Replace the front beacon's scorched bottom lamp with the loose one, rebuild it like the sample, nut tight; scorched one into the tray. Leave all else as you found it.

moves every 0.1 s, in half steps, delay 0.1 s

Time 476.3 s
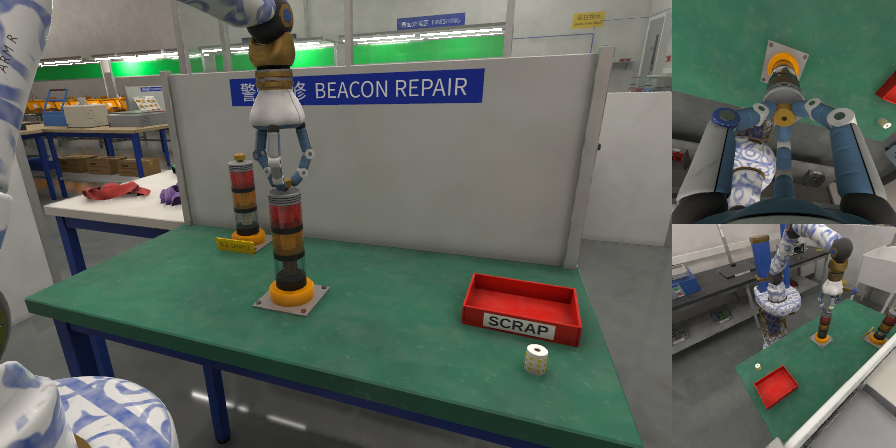C520 R476542419500600500588500453021t500482646i516509646m484509646e434470350

R501500498499390502500e509498495
R503500499499388502500
R503500499499390502500
R503500499500392500500
R500500500500390500500
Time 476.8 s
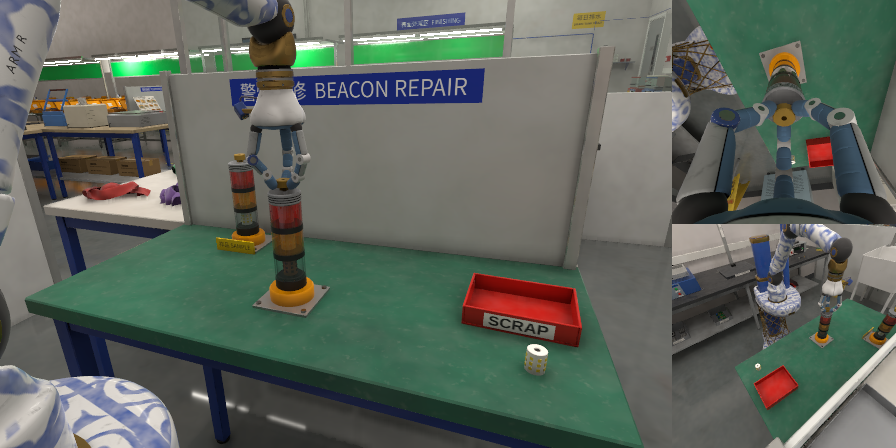C520 R476542419500600500587500549021t500482646i516509646m484509646e438469348

R500500500499390502500
R502500501499390502500
R501500498499390502500
R501500498500390500500
R500500500500388500500
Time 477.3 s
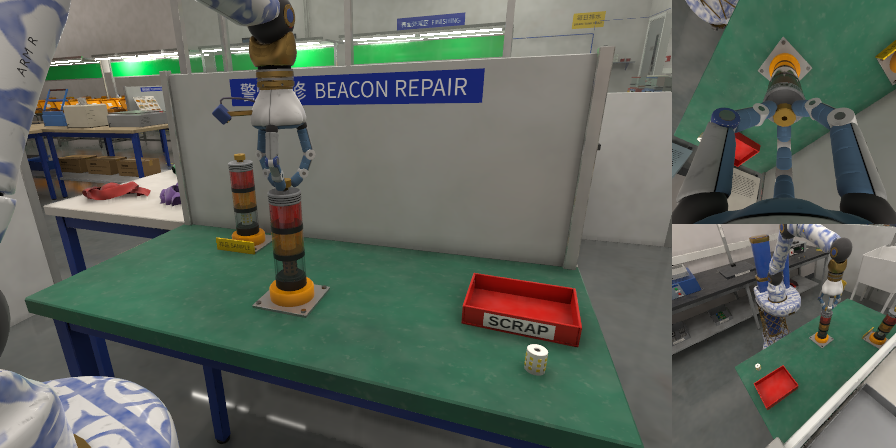C520 R476542419500600500506500600021t500482646i516509646m484509646e442468346

R500500500499390502500
R500500500499390502500
R501500498500390500500
R501500498500390500500
R500500500499390502500
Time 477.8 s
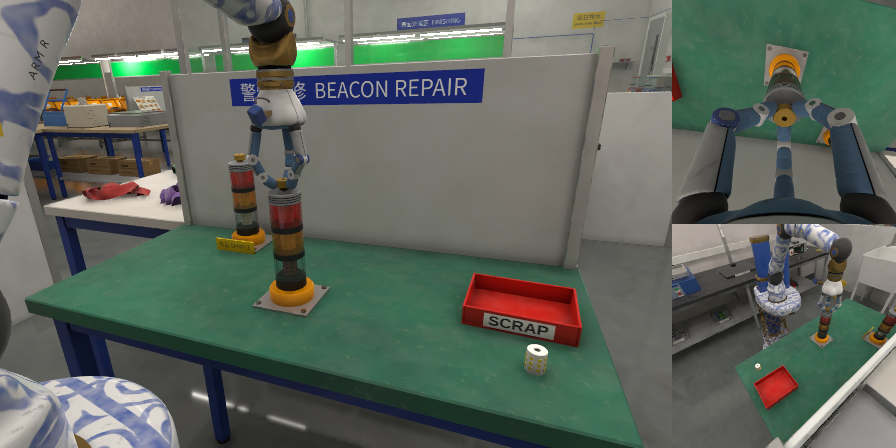C520 R476541419500600500419500559021t500482646i516510646m484509646e445468344

R500500500499390502500
R501500498500388500500
R501500498500388500500
R501500498500390500500e508502497
R501500498499390502500
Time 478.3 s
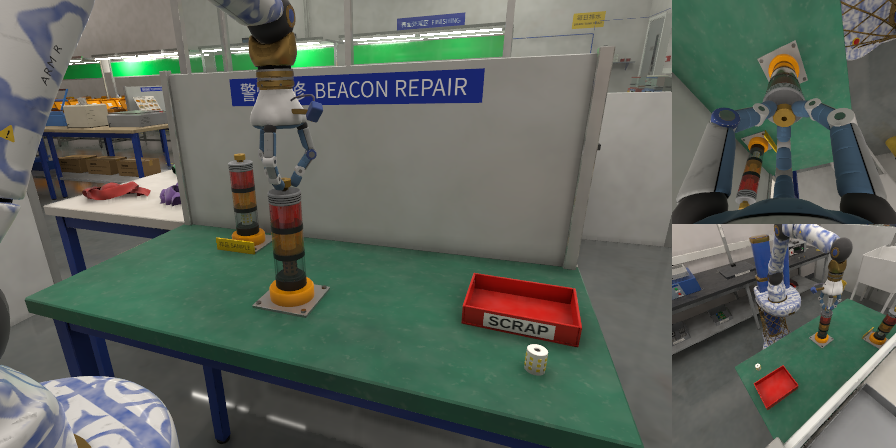C520 R476541419500600500407500464021t500482646i516510645m484509646e449469343

R501500498499390502500
R501500498500402500500
R499502497500426500500e529504489
R499502497499448502500e565516483
R501502498499458502500e590530479
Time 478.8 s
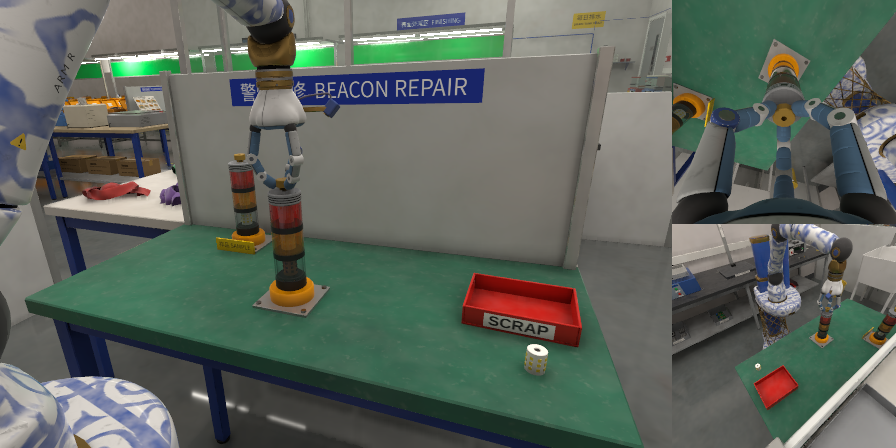C520 R476541419500600500463500407020t500482646i516509645m484509646e453469342

R500500500500460500500e597540480
R500498500502474501500e565532487
hold
Rt500512495i489491494m515494493
Rt500509496i492493496m512495495
